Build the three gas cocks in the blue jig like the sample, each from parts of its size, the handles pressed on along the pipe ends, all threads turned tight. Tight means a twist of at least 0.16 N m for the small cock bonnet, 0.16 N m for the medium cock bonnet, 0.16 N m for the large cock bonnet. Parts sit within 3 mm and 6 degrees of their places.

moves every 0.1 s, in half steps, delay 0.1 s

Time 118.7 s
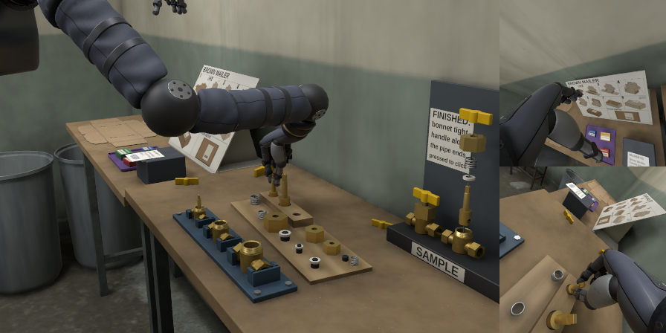C518 R512598534497600505450494587000t515535624i517555626m506544572r490540563l479539557e468543463 L447508623500600500452500412096t515512623i521394624m504394625r487393622l472396602e359482620

R498468500t501511497m500500497l501501498
R498458498m500500497r500500497l500500498
R495454490500504500500t501510497i502488496m500500497l500500498
R480466463500510500500m500500497r500501497l500500498
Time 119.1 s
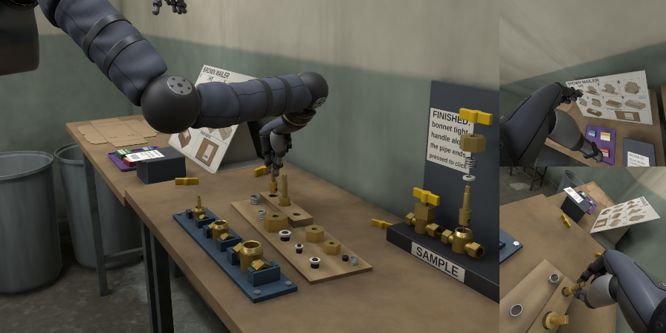C518 R511591533497600505451494587000t515536624i516555626m507544568r490540560l479540554e469542462 L447508623500600500452500412096t515512623i521394624m504394625r487393622l472396602e359482620

R464482434500518500500
R453492418500522502500m500500497r500501498l500501498e422510430
R451496413500524500500
R451498413498524500500i502489496m500501498r499501499l500501499
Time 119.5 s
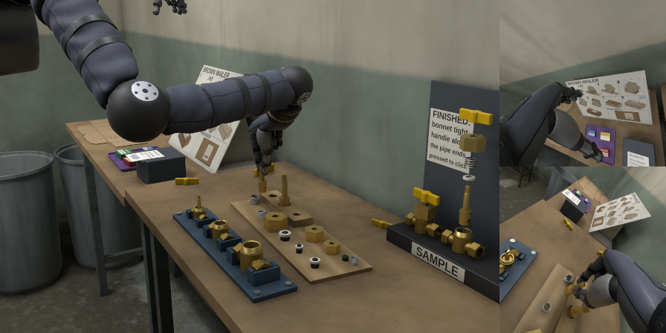C518 R504587519498600506463494593000t515535624i516555626m507544564r490541557l479540552e458541449 L447508623500600500452500412096t515512623i521394624m504394625r487393622l472396602e359482620

R451496415498524502500
R453496416500522502500
R453498416500522500500r500501499l500501499
R453498416500522500500
